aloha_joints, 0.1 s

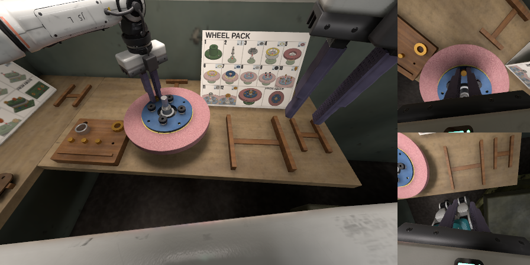R joints 148 52 -111 122 -47 95 90, 300 -211 302, 0 0 -100, -42 -91 0, 35. L joints 100 19 -97 68 -81 90 -91, 562 110 142, 1 0 -100, 65 -76 1, 16. Torso joints 384. Base. Head -5 54. Camera 143 -7 484, 58 -6 -81, -9 -100 0
[1.737, 0.326, -1.685, 1.186, -1.412, 1.569, -1.584, 0.13, 2.590, 0.914, -1.934, 2.137, -0.825, 1.666, 1.573, 0.27, 0.384, 0.000, 0.000, 0.000, -0.095, 0.943]

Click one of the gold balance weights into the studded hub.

[1.736, 0.326, -1.685, 1.186, -1.413, 1.568, -1.585, 0.21, 2.590, 0.914, -1.934, 2.137, -0.825, 1.666, 1.574, 0.27, 0.385, 0.000, 0.000, 0.000, -0.096, 0.943]
